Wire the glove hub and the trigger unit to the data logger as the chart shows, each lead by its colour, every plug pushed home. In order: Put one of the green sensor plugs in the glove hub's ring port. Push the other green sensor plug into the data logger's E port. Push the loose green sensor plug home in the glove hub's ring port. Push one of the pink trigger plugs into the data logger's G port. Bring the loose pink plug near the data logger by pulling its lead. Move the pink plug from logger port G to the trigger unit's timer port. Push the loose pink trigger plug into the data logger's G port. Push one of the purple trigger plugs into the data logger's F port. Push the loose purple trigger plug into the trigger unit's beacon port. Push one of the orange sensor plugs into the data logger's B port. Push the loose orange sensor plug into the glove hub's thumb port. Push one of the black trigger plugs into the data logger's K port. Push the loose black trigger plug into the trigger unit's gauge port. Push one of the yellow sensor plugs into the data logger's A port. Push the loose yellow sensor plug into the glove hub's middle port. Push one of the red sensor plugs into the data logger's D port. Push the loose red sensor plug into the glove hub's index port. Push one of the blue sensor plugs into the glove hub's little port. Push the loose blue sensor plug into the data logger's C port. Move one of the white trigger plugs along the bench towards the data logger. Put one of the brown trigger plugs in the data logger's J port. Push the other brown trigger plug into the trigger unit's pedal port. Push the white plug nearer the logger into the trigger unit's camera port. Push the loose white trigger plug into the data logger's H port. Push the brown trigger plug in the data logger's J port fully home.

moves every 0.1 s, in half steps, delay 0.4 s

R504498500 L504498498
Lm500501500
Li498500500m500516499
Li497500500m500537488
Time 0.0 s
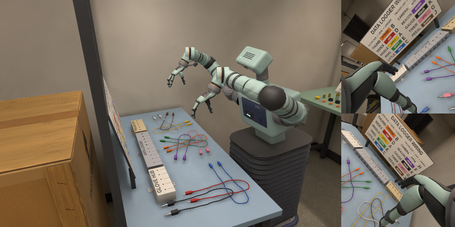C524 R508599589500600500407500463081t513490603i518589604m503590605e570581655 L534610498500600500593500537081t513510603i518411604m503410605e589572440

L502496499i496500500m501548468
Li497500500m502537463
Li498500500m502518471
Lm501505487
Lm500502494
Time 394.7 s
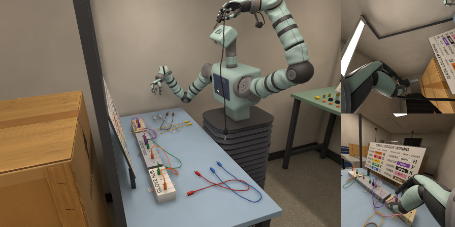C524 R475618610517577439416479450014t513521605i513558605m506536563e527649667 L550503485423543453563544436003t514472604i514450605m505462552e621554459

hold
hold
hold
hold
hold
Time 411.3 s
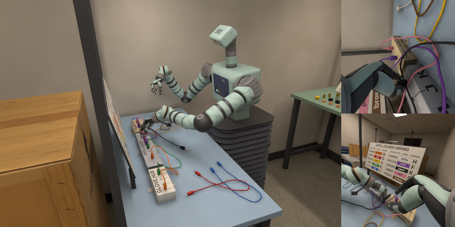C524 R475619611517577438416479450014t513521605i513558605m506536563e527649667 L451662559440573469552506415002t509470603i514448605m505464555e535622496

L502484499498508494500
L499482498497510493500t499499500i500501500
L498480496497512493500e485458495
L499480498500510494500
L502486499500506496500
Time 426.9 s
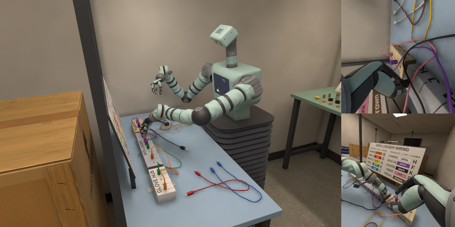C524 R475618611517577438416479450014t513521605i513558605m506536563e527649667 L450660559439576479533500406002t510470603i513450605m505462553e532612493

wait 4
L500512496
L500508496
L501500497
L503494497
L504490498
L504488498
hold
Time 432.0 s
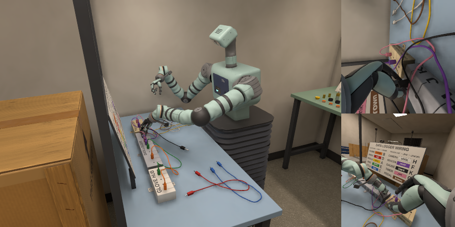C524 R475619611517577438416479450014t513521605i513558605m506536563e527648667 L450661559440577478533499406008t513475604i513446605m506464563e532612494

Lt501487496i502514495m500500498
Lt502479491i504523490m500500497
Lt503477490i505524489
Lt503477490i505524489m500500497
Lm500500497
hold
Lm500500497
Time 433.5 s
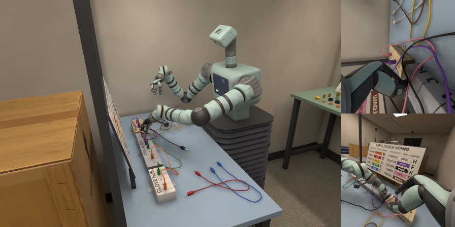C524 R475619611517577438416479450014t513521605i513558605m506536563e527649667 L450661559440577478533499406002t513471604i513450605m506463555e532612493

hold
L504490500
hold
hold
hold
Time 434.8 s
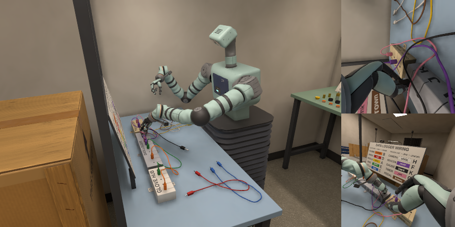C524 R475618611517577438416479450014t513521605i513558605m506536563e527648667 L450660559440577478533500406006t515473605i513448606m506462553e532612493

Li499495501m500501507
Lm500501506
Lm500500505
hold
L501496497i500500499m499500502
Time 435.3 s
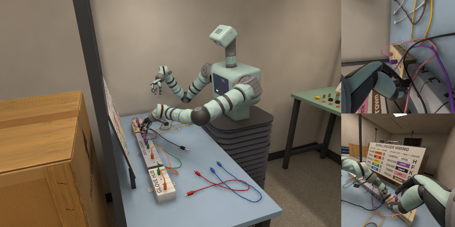C524 R475619611517577438416479450014t513521605i513558605m506536563e527649667 L450660559440577478533499406015t514480604i513441605m506463555e532612493

Lm499500502
L506490500
L514480503
L523466503
L531452507
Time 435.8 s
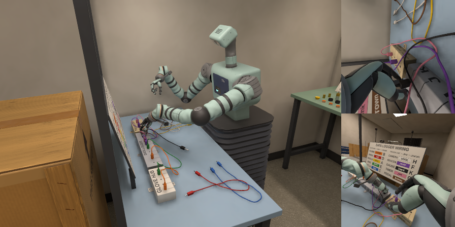C524 R475619611517577438416479450014t513521605i513558605m506536563e527649667 L450660559440577478533499406016t513481604i512441605m505464562e532611493

L539446501503496497500
L545444484508488488500e506464467
L551446462515478479500
L558450437520468470500
L562454420527462465500
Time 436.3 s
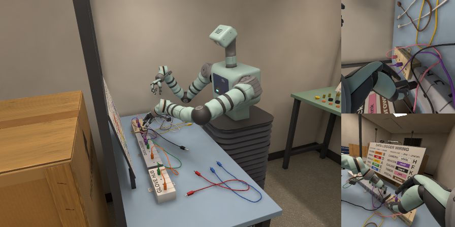C524 R475619611517577438416479450014t513521605i513558605m506536563e527649667 L456650560440577478535500406017t513481604i512440605m505464563e533608489

L563458411534458462500
L559462413538456465500
L555464419541458468500
L552466422544460471500
L552468422546460475500
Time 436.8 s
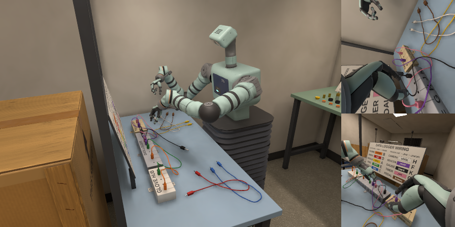C524 R475619611517577438416479450014t513521605i513558605m506536563e527649667 L473638543470594484562506422017t513481604i512440605m505464563e543598471

L552470422546460481500
L554470421548460485500
L558468420547462489500
L563466416547464494500
L565468415544468497500
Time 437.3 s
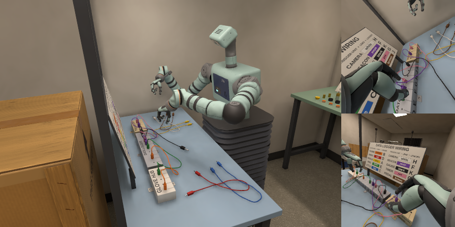C524 R475619611517577438416479450014t513521605i513558605m506536563e527649667 L488630522494598518589514456017t513481604i512440605m505464563e566592454

L560470421539474499500
L549474435530480500500
L531482455520484502500
L516490476
L505494491503498501500
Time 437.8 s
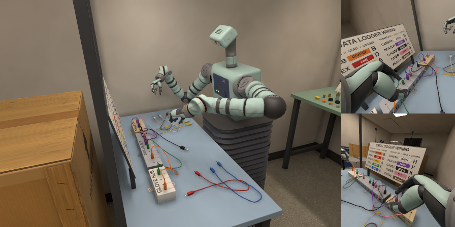C524 R475618610517577438416479450014t513521605i513558605m506536563e527649667 L504621501487583554598520493017t513481604i512440605m505464563e600581447

L501496497502498499500
hold
L504496500500500500500
hold
hold
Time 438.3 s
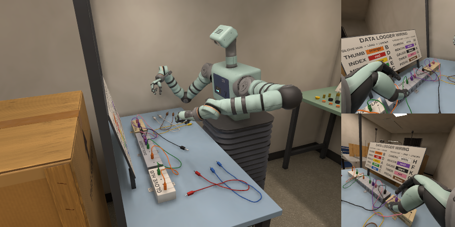C524 R475619610517577439416479450014t513521605i513558605m506536563e527649667 L508618494482577561598521502017t513481604i512440605m505464563e608575449

L501498502 B500504500
B500515500
B500530500
B500543500
B500550500
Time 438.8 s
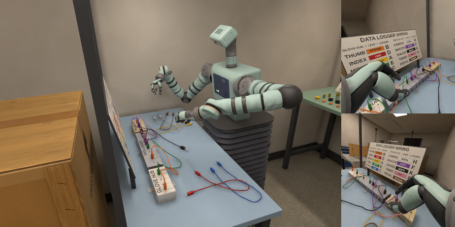C524 R475619610517577438416479450014t513521605i513558605m506536563e527649666 L508618494482577561598521502017t513481604i512440605m505464563e608575448

B499552500
B499548500
B500539500
B500525500
B500510500
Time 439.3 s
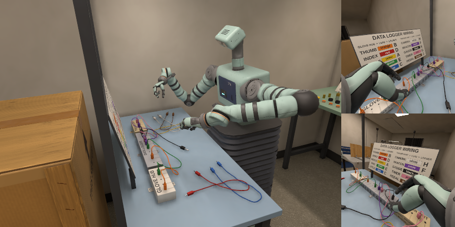C524 R482618586517577439416479450014t513521605i513558605m506536563e534649644 L515619471482577561598521503017t513481604i512440605m505464563e615575426

hold
hold
hold
hold
hold
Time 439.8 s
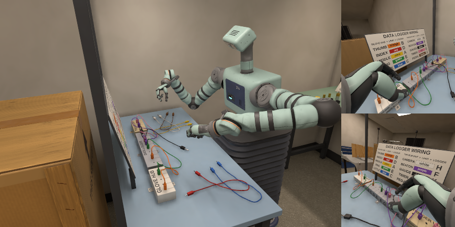C524 R485619576517577439416479450014t513521605i513558605m506536563e537649633 L519618460482577561598521502017t513481604i512440605m505464563e618575414

hold
hold
hold
hold
Re500496506
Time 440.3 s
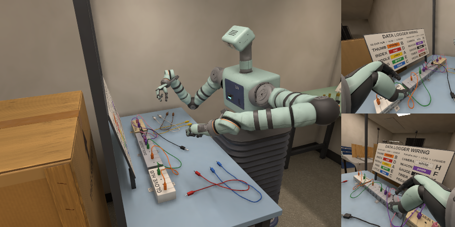C524 R485618576517577439416479450014t513521605i513558605m506536563e537649633 L519618460482577561598521503017t513481604i512440605m505464563e618575415

Re506484536
Re511468563
Re513456573
Re513450573
Re513444568
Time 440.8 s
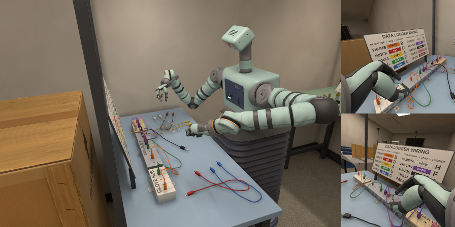C524 R485619576517577439416479450014t513521605i513558605m506536563e538647637 L518618460482577561598521502017t513481604i512440605m505464563e618575415

Re509452548
hold
hold
hold
hold
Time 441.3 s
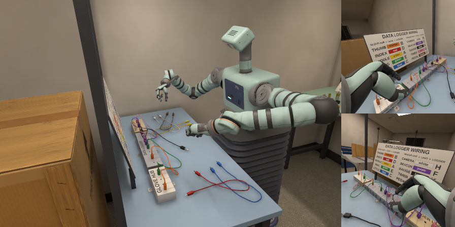C524 R485619577518577439416479450014t513521605i513558605m506536563e541633655 L518618461482577561598521502017t513481604i512440605m505464563e618575415

R505506491499498498500t500498500i500501500
R511518478498496496500
R519536462500494494500
R525554446498490490500
R528568432497486486500
R530578425498486484500e500548448
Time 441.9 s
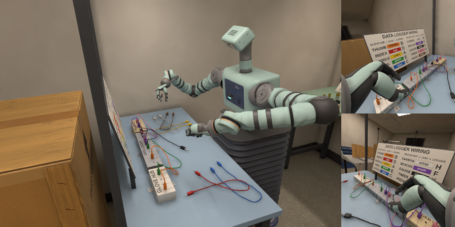C524 R486620575519577438416480449015t513520605i513559605m506536563e541634654 L518618461482577561598521502017t513481604i512440605m505464563e618575415

R530580425499484483500e502548443
R530580427499484481500e502542443
R529576434498486484500e507538448
R527570439499488487500e507534449
R522558448500492489500
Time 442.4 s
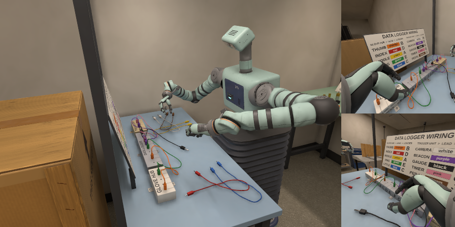C524 R493638557535572440421489440016t512519605i513559605m506536563e542646642 L518618460482577561598521503017t513481604i512440605m505464563e618575415

R517546458501494491500
R515532472500496496500
R509518485
R504506494500500500500
hold
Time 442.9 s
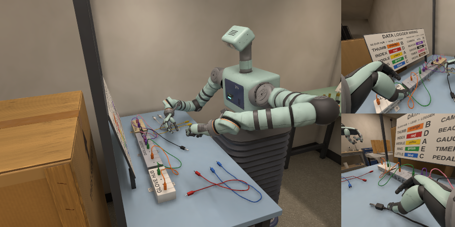C524 R500658540552565445428499431016t512519605i513559605m506536563e543654630 L518618460482577561598521503017t513481604i512440605m505464563e618575415

hold
hold
hold
hold
hold
R507504497
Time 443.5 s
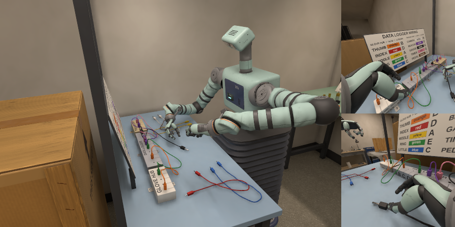C524 R502662537554564445429500430016t512519605i513559605m506536563e544655628 L518618460482577561598521503017t513481604i512440605m505464563e618575415

R513512490500498500500
R520522481499496498500
R526530474499494498500
R526532474
R522532480500496500500e521516476
R515528489
R507522495
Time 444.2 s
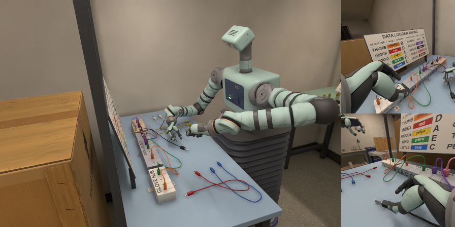C524 R506667532556564447431500428016t512519605i513559605m506536563e546657625 L518618460482577561598521503017t513481604i512440605m505464563e618575415

R502514499
R502508504
R502502504
hold
hold
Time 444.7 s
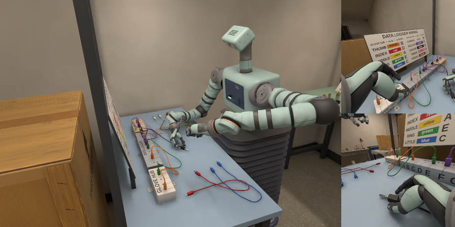C524 R509674529557564448432500426016t512519605i513559605m506536563e550660621 L519618460482577561598521503017t513481604i512440605m505464563e618575415

Rt500506500i500496500
hold
Rt500506500i500496500
Rt500505500i500495500
Rt500505500
Rt500505500i500495500
Rt499505500i500495500
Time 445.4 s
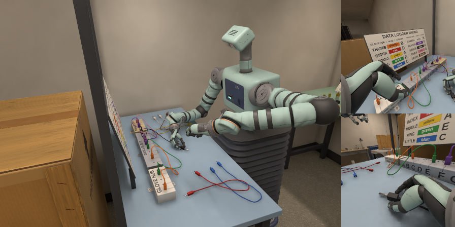C524 R509675529557564448432501427010t513523605i513556605m506536563e550660621 L518618460482577561598521503017t513481604i512440605m505464563e618575415

Rt500506498i501494498m500500499
Rt501514494i502486494m500500498
Rt502523490i504479490m500500497
Rt502524489i504478490
Rm500500497
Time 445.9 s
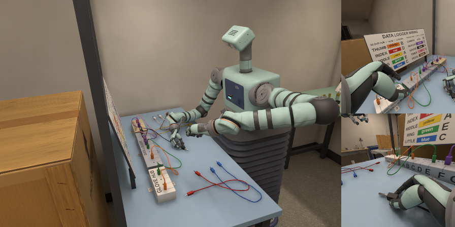C524 R509675529557564448432501427004t513528605i513552606m506536563e550660621 L519618460482577561598521503017t513481604i512440605m505464563e618575415

Rm500500497
hold
Rm500500497
hold
hold
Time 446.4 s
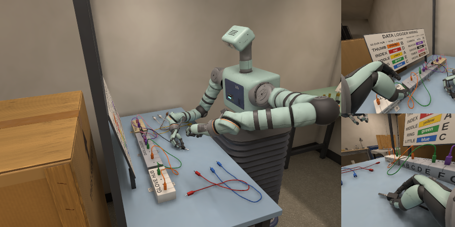C524 R509675529557564448432501427002t513530604i514551605m506537559e550660621 L518618460482577561598521503017t513481604i512440605m505464563e618575415

R501490502t504522491m500500498
R501480502
R501466502
R502452504499500503500m500501498
R503442514499494507500
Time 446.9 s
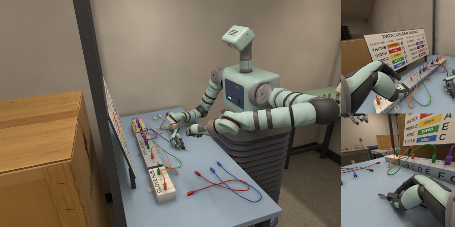C524 R509674529557564448432500427001t512530604i514551605m506537555e550660621 L518618460482577561598521503017t513481604i512440605m505464563e618575415

R504438531500488511500
R508432551501482519500e476474540
R510426565500478526500
R509426574497474529500
R510424578496474532500
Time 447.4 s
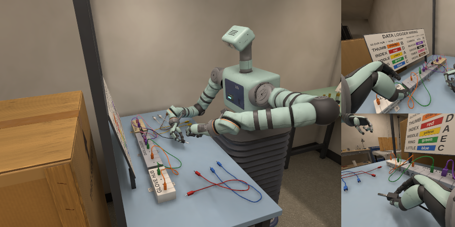C524 R509662532556567450435497424002t513530604i514551605m506538553e545656626 L518618460482577561598521502017t513481604i512440605m505464563e618575415

R512424577495474530500e493458557
R512426577494474528500e498460553
R510426578491476530500e504460552
R510426578491478530500e508460551
R506426578495482530500t505522490e505454548
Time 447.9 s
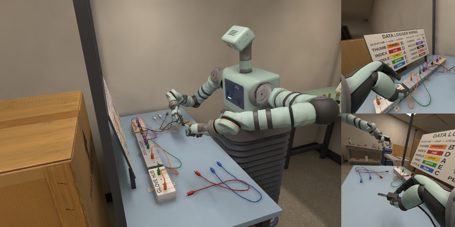C524 R511642552544580460457480412002t513530604i514551605m506538553e541645642 L518618461482577561598521502017t513481604i512440605m505464563e618575415

R498428579502486532500e502448547
R486428575512494534500e495434545
R476428573520502539500e492424542
R473428572526504543500e492422538
R471428572527504545500e497426534
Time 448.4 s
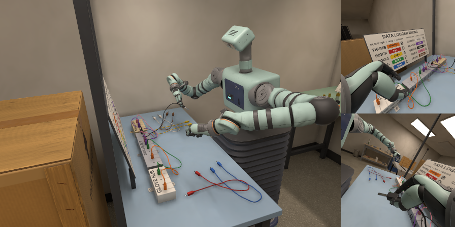C524 R512623574525590463481467407002t514530604i514551605m506538553e543633656 L518618461482577561598521502017t513481604i512440605m505464563e618575415

R470430573525502546500e502436527
R470430573525500546500e504446520
R471432572525498546500e501456513
R468438569525498546500
R464464554520496539500
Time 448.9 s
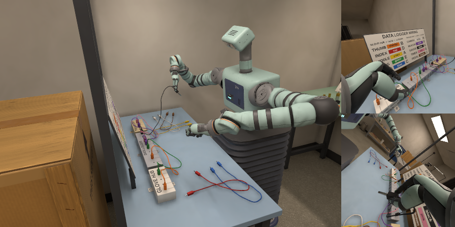C524 R503604595485598484489483402002t515530604i514551605m506538553e542614667 L518618461482577561598521502017t513481604i512440605m505464563e618575415

R461498536515494531500
R454542510510492520500t501522491
R451574490506490508500e478578457
R449590480504490505500
R449594476502492504500
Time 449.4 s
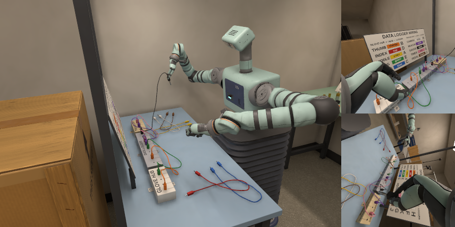C524 R492593611450587501496499400002t516530604i514551605m506538553e542610667 L519618461482577561598521503017t513481604i512440605m505464563e618575415

R449596476502492504500
R450594477503490503500e493580430
R449588476502490504500e490570424
R446578475500490504500e490556424
R443562476500490506500e483540427
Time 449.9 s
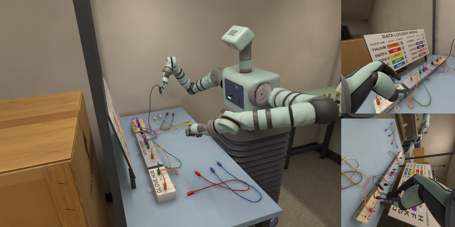C524 R477617606445584499505502400002t515530604i514551605m506538553e538632654 L518618461482577561598521502017t513481604i512440605m505464563e618575415

R440548475499488507500
R437542474497486508500
R438540476497488508500
R439538478497488508500e471502440
R441536477497488508500e470496443
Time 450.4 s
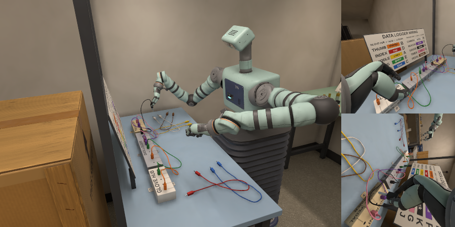C524 R461637599443582493516502401002t515530604i514551605m506538553e534645635 L518618461482577561598521503017t513481604i512440605m505464563e618575415

R452534479496492506500e475494456
R465528484498494505500e483494468
R479518491
R490510497
hold
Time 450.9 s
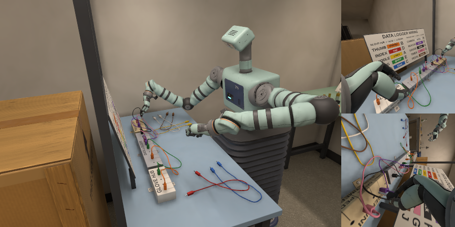C524 R444648592439578483527500404002t515530604i514551605m506538553e526645621 L518618460482577561598521503017t513481604i512440605m505464563e618575415

hold
R502498499
hold
hold
hold
hold
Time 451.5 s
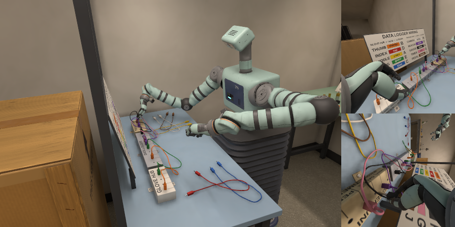C524 R441651591438577482529500404002t515530604i514551605m506538553e524644618 L518618461482577561598521502017t513481604i512440605m505464563e618575415

R503500503495500504500
R502502504489500511500
R502504506483500518500
R505506507479500522500
R503504507482500520500
R502502506488500513500
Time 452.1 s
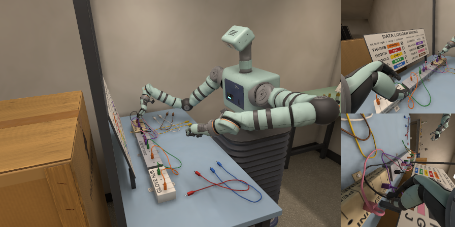C524 R440651591436574479529498404002t515530604i514551605m506538553e526646618 L518618461482577561598521502017t513481604i512440605m505464563e618575415

R503500503492500508500
Rt500522490i503477489
hold
hold
hold
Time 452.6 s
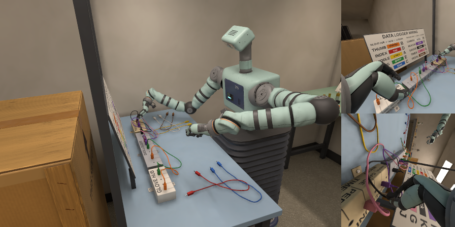C524 R441653592426560469530489405002t515530604i514551605m506538553e531650615 L518618461482577561598521502017t513481604i512440605m505464563e618575415

hold
hold
R503486501t504522491
R504474505
R506460508e492492506
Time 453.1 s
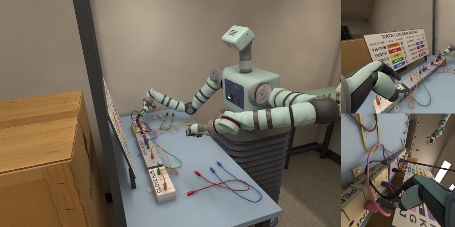C524 R441653592426560469530488405002t512530604i514551605m506538553e531651615 L518618461482577561598521502017t513481604i512440605m505464563e618575415

R509446511e489488511
R511438511500500500500e488484518
R510438513
R506450515
R503466518
